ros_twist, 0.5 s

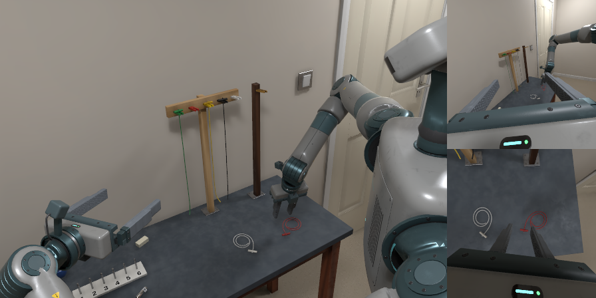R 351 -512 117, 17 -28 -95, -85 -52 0, 50. L 638 45 548, -12 -98 -16, -99 12 1, 128. Camera 257 592 1003, 24 -85 -48, -97 -25 -5

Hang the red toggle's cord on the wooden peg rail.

right_twist: {linear: {x: -0.034, y: 0.008, z: -0.074}, angular: {x: 0.02, y: 0.00, z: -0.03}}
right_gripper: {position: 0.050}
left_twist: {linear: {x: 0.000, y: 0.000, z: 0.000}, angular: {x: 0.00, y: 0.00, z: 0.00}}
left_gripper: {position: 0.128}
